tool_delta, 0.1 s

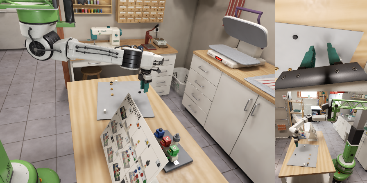R 89 662 1089, 0 100 -1, 44 -1 -90, 36. Base. Camera 769, 4 53 85, 100 -7 0

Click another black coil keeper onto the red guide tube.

R514447505500501500500 B500500500
